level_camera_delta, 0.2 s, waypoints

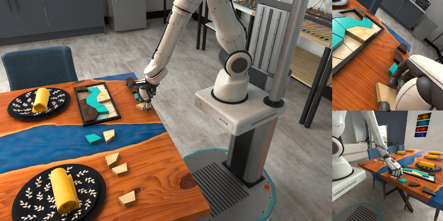R -113 787 1168, 0 100 -1, -37 0 93, 22, tips 24 36 155, 24 98 156, 9 61 100, -14 57 90, -30 56 81. Base. Camera 798, 0 57 82, 100 0 0

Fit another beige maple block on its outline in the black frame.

R499498500500500500485t501509497i501492497m500500496r500500497l501501497 B500500500
